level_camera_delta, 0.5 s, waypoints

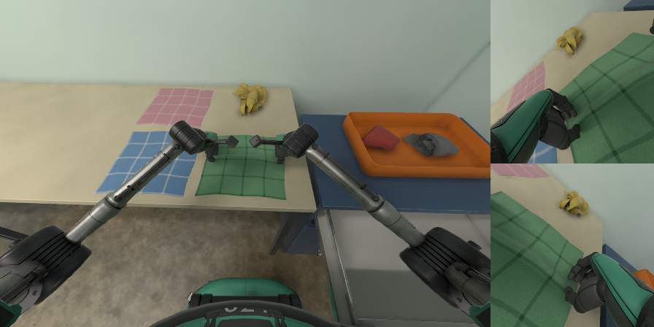R 118 490 395, 0 100 0, 6 0 100, 15, tips 16 38 120, 21 66 123, 4 70 123, -13 70 122, -27 72 109. L -113 490 406, 0 100 1, -6 1 -100, 18, tips 16 -35 121, 21 -65 124, 4 -70 124, -13 -69 121, -28 -71 109. Base. Head 0 45. Camera 1283, 0 79 61, 100 0 0

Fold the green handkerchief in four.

R500503499499500500503t500499501i500498500m500499501r500497500l500497500 L500503499499500500502t499500500i500500501m500502500r500504500l501504500 B500500500
